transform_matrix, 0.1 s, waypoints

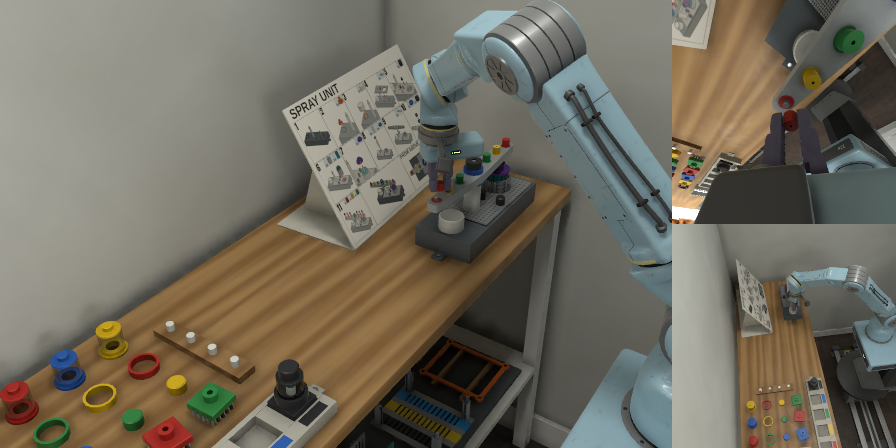R 558 -165 166, 1 0 -100, -65 -76 -1, 14. Base. Camera -19 835 807, 53 -66 -53, -79 -61 -4
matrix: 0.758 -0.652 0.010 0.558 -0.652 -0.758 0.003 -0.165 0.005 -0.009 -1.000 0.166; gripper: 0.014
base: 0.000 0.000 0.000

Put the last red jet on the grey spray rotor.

matrix: 0.763 -0.646 0.010 0.558 -0.646 -0.763 0.000 -0.165 0.008 -0.006 -1.000 0.155; gripper: 0.000
